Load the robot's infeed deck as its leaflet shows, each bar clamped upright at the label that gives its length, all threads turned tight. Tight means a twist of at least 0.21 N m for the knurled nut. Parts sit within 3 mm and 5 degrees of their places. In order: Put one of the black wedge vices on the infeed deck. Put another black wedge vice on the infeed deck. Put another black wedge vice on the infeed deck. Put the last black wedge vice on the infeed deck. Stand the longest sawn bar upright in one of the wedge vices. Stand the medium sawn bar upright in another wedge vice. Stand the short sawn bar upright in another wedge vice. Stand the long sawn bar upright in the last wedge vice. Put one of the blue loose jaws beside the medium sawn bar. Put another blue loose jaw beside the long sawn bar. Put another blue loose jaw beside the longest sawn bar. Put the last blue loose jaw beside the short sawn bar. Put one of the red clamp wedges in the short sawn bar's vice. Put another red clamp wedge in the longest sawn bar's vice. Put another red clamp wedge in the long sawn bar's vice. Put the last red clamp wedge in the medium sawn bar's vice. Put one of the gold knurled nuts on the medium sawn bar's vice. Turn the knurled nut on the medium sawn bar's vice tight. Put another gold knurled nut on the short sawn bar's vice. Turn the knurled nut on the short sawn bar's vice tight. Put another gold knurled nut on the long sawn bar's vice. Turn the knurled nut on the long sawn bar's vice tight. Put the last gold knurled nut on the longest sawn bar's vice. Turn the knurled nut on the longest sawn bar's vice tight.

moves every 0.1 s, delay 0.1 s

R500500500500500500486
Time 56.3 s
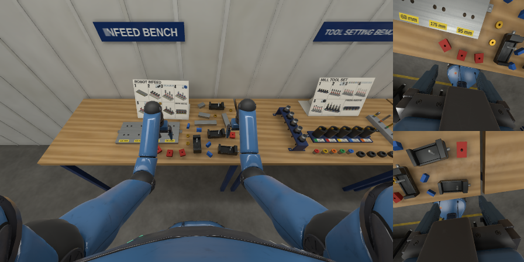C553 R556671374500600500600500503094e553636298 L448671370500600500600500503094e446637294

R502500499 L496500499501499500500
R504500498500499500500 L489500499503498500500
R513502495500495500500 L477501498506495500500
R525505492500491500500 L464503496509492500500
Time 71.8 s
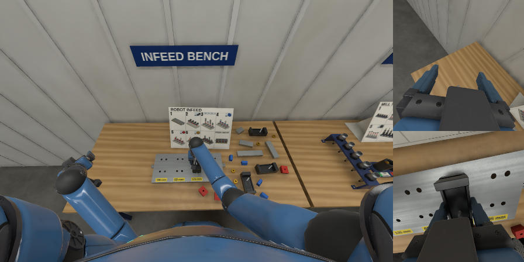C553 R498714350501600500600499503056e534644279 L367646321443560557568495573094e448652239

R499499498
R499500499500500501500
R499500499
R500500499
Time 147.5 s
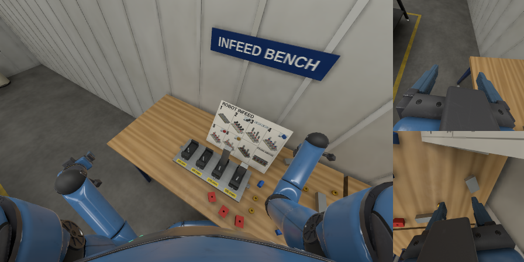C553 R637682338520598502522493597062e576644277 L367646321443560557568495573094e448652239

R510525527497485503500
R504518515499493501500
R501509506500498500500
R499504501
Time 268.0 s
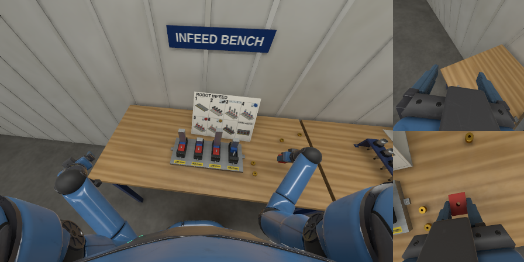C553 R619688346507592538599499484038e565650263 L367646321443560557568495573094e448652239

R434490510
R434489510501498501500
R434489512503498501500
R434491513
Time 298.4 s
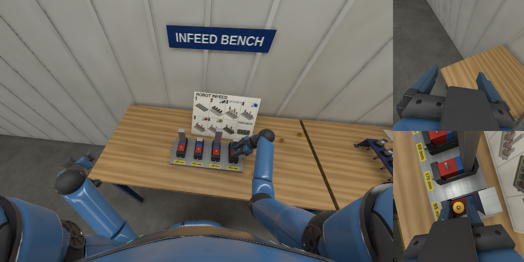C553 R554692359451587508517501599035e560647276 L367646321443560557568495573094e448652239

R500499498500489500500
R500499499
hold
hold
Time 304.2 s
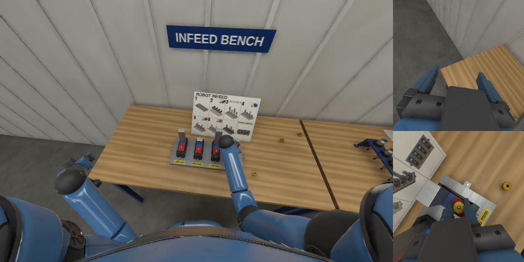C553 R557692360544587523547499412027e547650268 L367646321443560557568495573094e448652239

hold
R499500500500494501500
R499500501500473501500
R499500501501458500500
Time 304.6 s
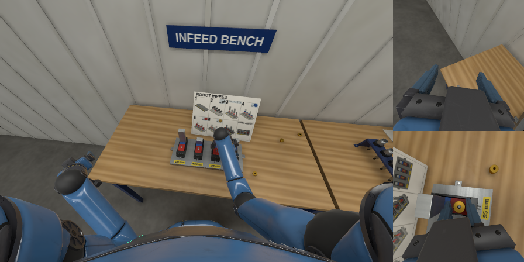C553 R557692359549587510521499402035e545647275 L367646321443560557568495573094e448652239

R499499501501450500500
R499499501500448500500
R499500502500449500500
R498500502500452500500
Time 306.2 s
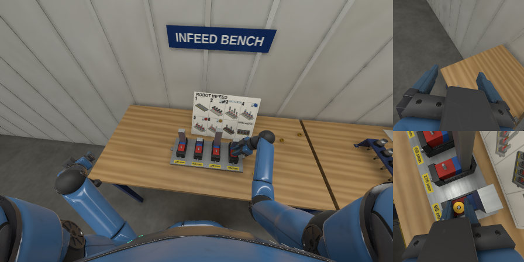C553 R554692359452586515532501595027e560648273 L367646321443560557568495573094e448652239

R501500502500546499500
R502500501500551500500
R502500501500551500500
R502500500500549500500
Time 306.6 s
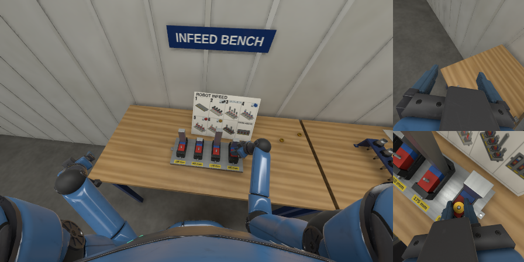C553 R555692360471587540581500559027e555651260 L367646321443560557568495573094e448652239

R502500500500547500500
R502500499500546500500
R502500499501545500500
R501500498501546500500
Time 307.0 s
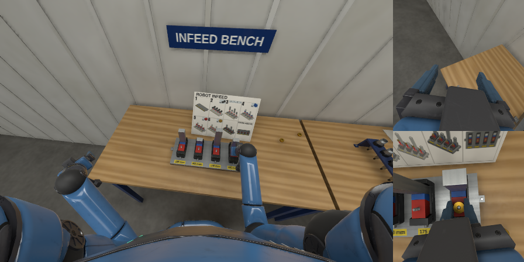C553 R556692361505587549600499490027e552652253 L367646321443560557568495573094e448652239

R501500498500549500500
R501500497500551501500
R501500497500552501500
R500500497500550500510
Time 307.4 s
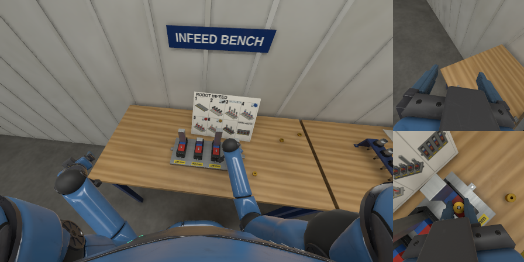C553 R557692360537587533568499426027e549651262 L367646321443560557568495573094e448652239

R499500497500540500508
R499500498500528500500
R499499499500515500500
R499498500501505500500
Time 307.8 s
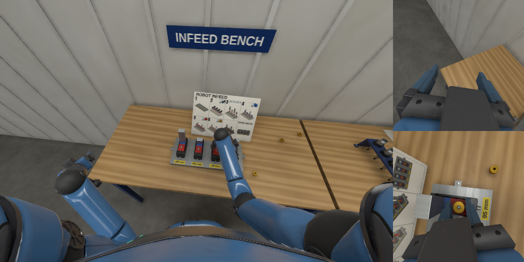C553 R557692359550587506513499401037e545647277 L367646321443560557568495573094e448652239

hold
hold
hold
hold
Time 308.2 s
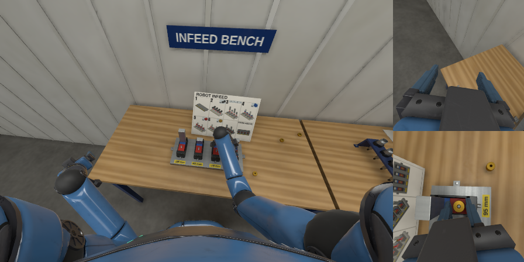C553 R557692359550587504509500400035e545646279 L367646321443560557568495573094e448652239

hold
hold
R500501500
hold
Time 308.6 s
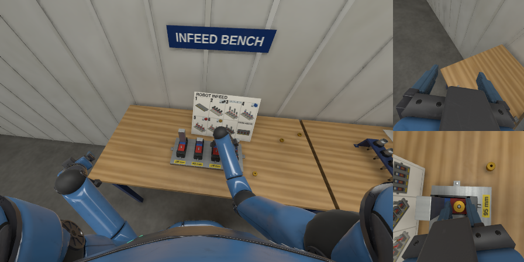C553 R557692359550587504509500400035e545646278 L367646321443560557568495573094e448652239

hold
R500499500500498500500
R500499500500489500500
R500500501500477500500
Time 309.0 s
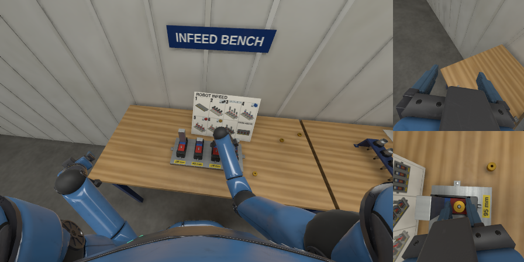C553 R557692359550587506512500401035e545646278 L367646321443560557568495573094e448652239

R500501501500464500500
R500500501500453500500
R499499501500449500500
R498500502500449500500
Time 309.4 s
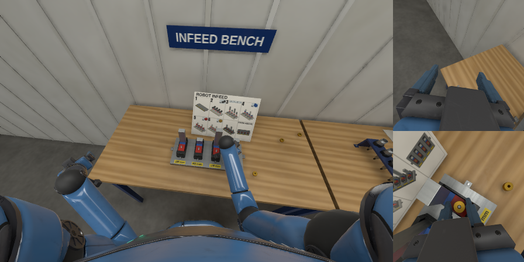C553 R557692360537587532566500425035e548650265 L367646321443560557568495573094e448652239

R498500502500451500500
R498500501500453500500
R498500501500454500500
R498500500501454500500
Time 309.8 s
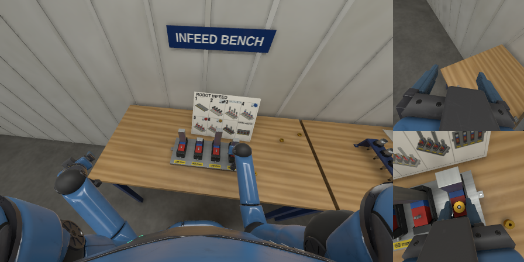C553 R556692360506587549599500488035e552652253 L367646321443560557568495573094e448652239

R498500499500454500500
R498500499500452500500
R497500499500450500500
R497500499500449500500
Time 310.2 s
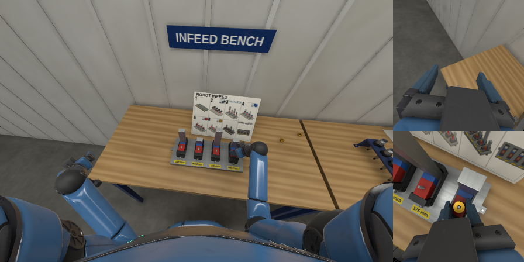C553 R555692360472587541583500556035e554652257 L367646321443560557568495573094e448652239

R498499499500452500465
R500499498500462500500
R500499498500478500500
R500500499500502500500
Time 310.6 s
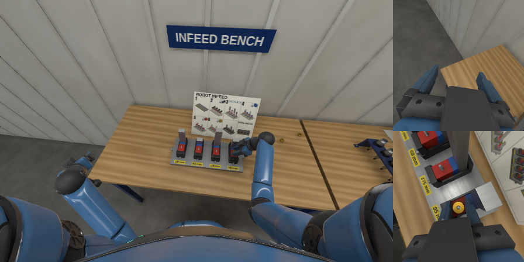C553 R554692359453587516533501594028e559648272 L367646321443560557568495573094e448652239

R500500501500524500500
R501500502500540499500
R501500502500549499500
R502500502500551500500
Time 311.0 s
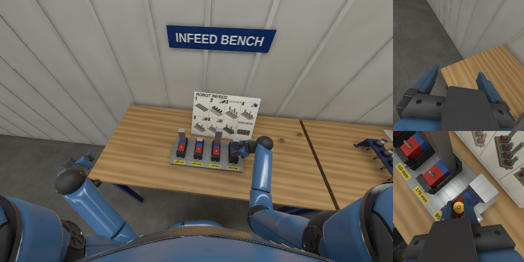C553 R555692360464587534568500573027e557650266 L367646321443560557568495573094e448652239

R502500501500550500500
R502500500500548500500
R502500500500546501500
R502500499500545501500
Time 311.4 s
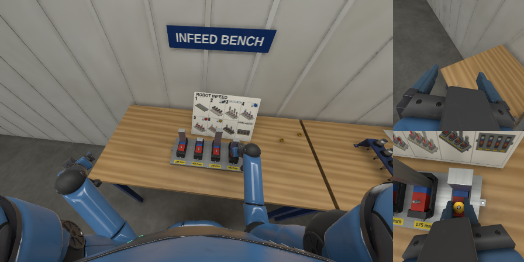C553 R556692361497587549600500508027e552652253 L367646321443560557568495573094e448652239

R501500499501545500500
R501500499500548500500
R501500498500550500500
R501500498501552500500
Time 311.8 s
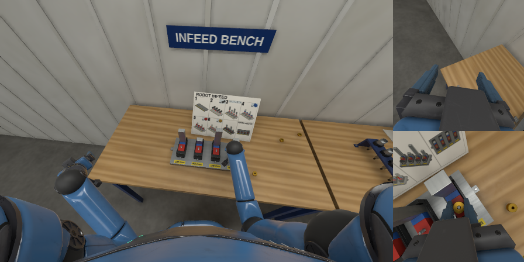C553 R557692360530587539580499441027e550652257 L367646321443560557568495573094e448652239

R501500498501552500510
R500500498500545500508
R499500498500535500500
R499499499501515500500
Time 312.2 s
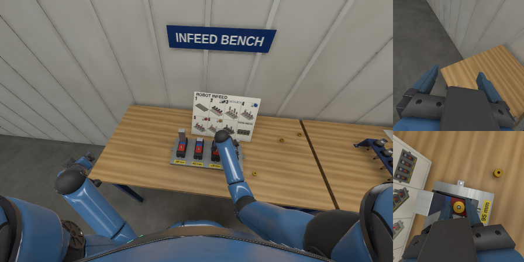C553 R557692359549587510522499402037e546648274 L367646321443560557568495573094e448652239

R500499500501491501500
R500500500500470501500
R500499501500456500500
R499499502500450500500
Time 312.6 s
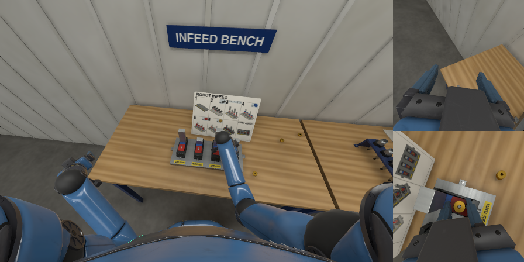C553 R557692359545587521543499410037e546649271 L367646321443560557568495573094e448652239

R499500502500448500500
R498500502501449500500
R498500502501452500500
R498500501500454500500
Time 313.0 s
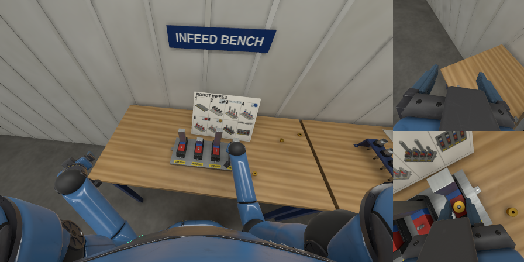C553 R556692360517587546594500465035e551652255 L367646321443560557568495573094e448652239

R498500500500455500500
R497500499500455500500
R497500499500453500500
R498500499500450500500
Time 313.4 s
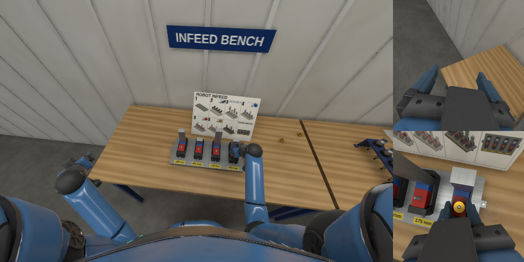C553 R555692360483587546595501533035e553652254 L367646321443560557568495573094e448652239

R498500499500449500500
R498500499500449500465
R499499498500457500500
R500499498500470500500
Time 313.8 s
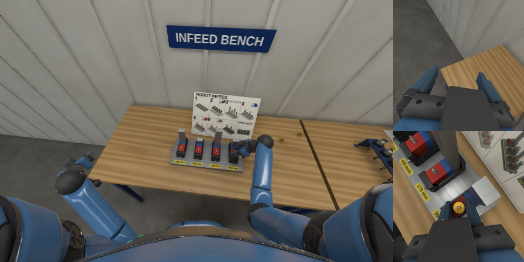C553 R554692360456587523546501589035e557650268 L367646321443560557568495573094e448652239

R500499499500493500500
R500499501500516500500
R500499502500535499500
R501499502500547499500
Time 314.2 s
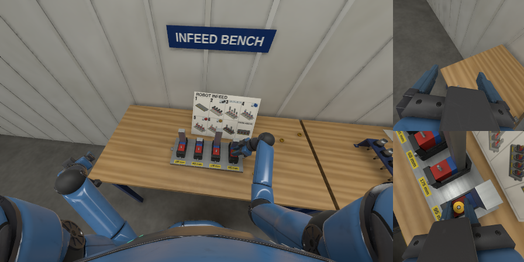C553 R554692360456587523548501588027e559649271 L367646321443560557568495573094e448652239

R501499502501551500500
R502499501501550500500
R502499501500548500500
R502500500500547501500
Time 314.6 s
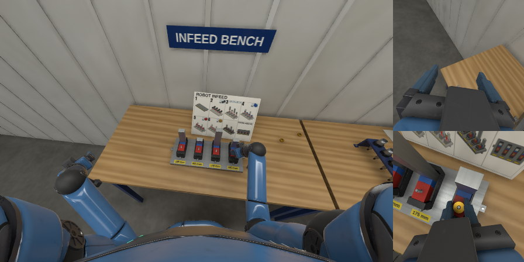C553 R555692360484587547595500532027e553652256 L367646321443560557568495573094e448652239

R502500500500546501500
R502500499500546501500
R501499499500547500500
R501500499500550500500
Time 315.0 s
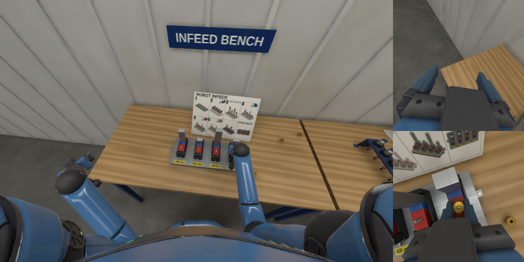C553 R556692360518587546593500464028e551652254 L367646321443560557568495573094e448652239

R502500499500552500500
R502500498500553500500
R501499498501550500500
R500499498501540499500
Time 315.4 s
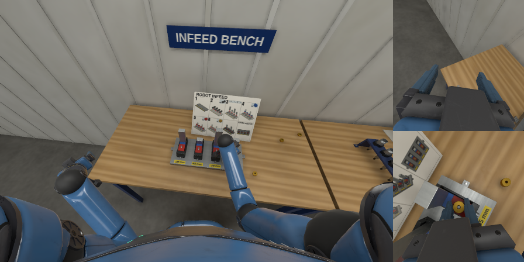C553 R557692359545587520542499409028e548650268 L367646321443560557568495573094e448652239

R500499499500527500500
R500499499500514500500
hold
hold
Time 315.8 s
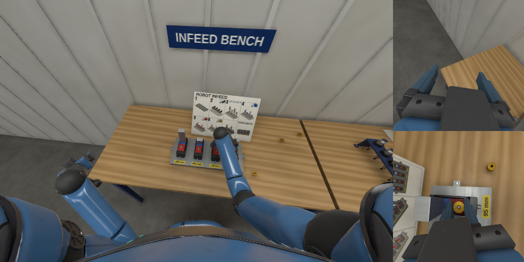C553 R557692359550587504510499400027e545646278 L367646321443560557568495573094e448652239

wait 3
R499498500
hold
hold
R499498500500501500510
R499498500500501500508
hold
R499498500501500500500
R499500499500496500500
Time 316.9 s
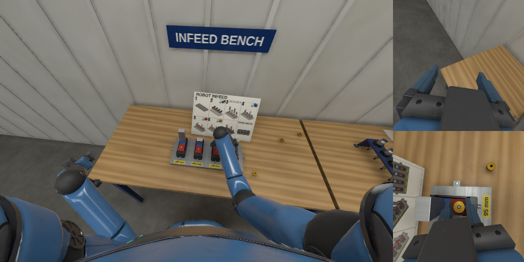C553 R557692359550587504509499400037e545646279 L367646321443560557568495573094e448652239

R500500500500486500500
R500499501500473500500
R499499501500459501500
R499500501500449501500
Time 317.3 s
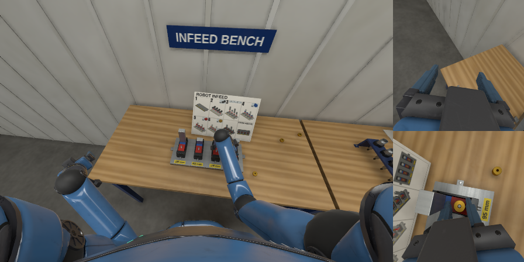C553 R557692359548587515531500405035e546648273 L367646321443560557568495573094e448652239

R499500501500447500500
R498500501501449500500
R498500502501452500500
R498500501500454499500
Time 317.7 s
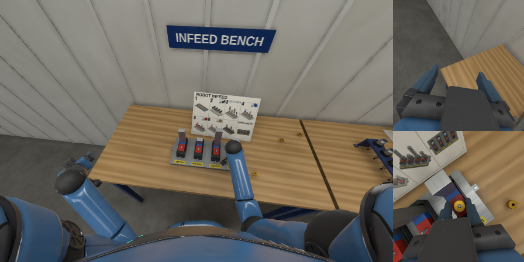C553 R556692360523587544588500453035e551652256 L367646321443560557568495573094e448652240

R498500501500455500500
R498500500500455500500
R498499499501456500465
R498500499501462500500
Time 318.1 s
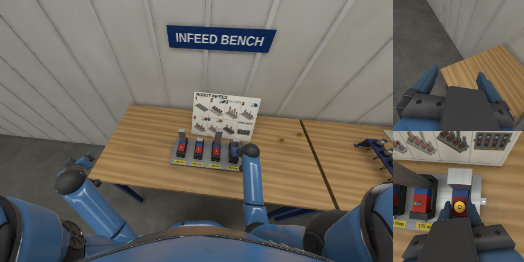C553 R555692360490587548598500520035e552652253 L367646321443560557568495573094e448652239

R499500500500473500500
R499500500499495500500
R500499500500518500500
R500500499500533499500
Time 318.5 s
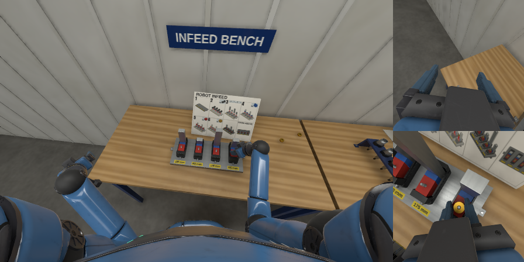C553 R555692360473587542584501554028e554652258 L367646321443560557568495573094e448652239

R501500499499542500500
R501500499500545501500
R501500499500545500500
R501500499500546500500
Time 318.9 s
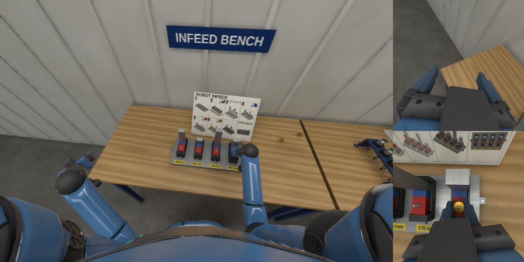C553 R556692361501587550600500499028e552652253 L367646321443560557568495573094e448652239

R501500499500548501500
R501500499500550501500
R501500499500553500500
R500499498500555500500
